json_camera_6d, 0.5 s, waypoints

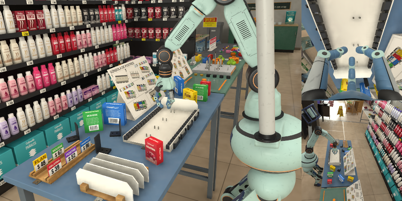R 75 21 1236, 4 91 40, -54 -32 78, 25, tips 0 -21 146, 18 10 147, -18 11 146. Base. Camera 565, -3 -94 -35
{"arm": {"position": [0.075, 0.021, 1.236], "rotation": [-0.841, 0.252, -0.478, -0.539, -0.320, 0.779], "gripper": 0.025, "thumb": [0.000, -0.021, 0.146], "index": [0.018, 0.010, 0.147], "middle": [-0.018, 0.011, 0.146]}, "base": [0.000, 0.000, 0.000]}

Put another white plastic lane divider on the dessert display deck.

{"arm": {"position": [-0.012, 0.088, 1.067], "rotation": [-0.836, 0.232, -0.497, -0.548, -0.298, 0.782], "gripper": 0.025, "thumb": [0.000, -0.021, 0.146], "index": [0.018, 0.010, 0.147], "middle": [-0.018, 0.011, 0.146]}, "base": [0.000, 0.000, 0.000]}
